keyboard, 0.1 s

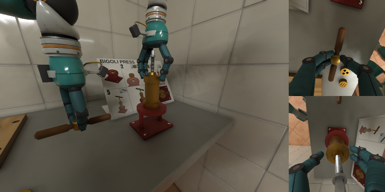R 29 29 332, -2 100 1, -64 -2 77, 66, tips 0 -42 145, 12 41 146, -12 41 146. L -157 129 206, 0 100 1, 69 0 -72, 14, tips 0 15 145, 12 -14 147, -12 -18 146. Base. Head 0 17. Camera 229, 0 30 96, 100 0 0

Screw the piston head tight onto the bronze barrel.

R> d1 w1 q12 L> x14
